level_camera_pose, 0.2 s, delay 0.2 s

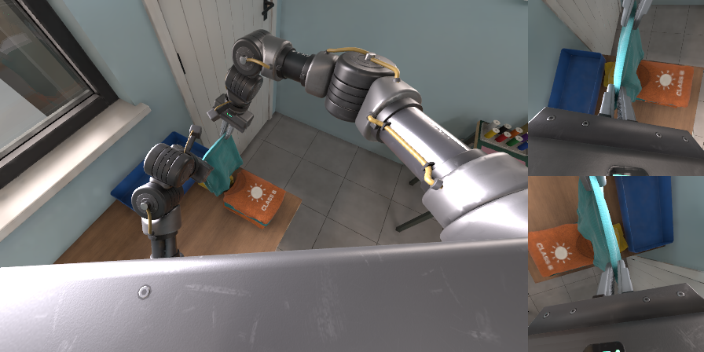R -127 546 459, -37 93 -2, -82 -32 48, 8. L -191 547 347, 1 83 56, 83 31 -47, 7. Base. Camera 855, 0 88 48, 100 0 0
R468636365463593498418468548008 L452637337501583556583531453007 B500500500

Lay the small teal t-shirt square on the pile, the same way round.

R468637366463593498418469548007 L452637338501583555583530453005 B500500501
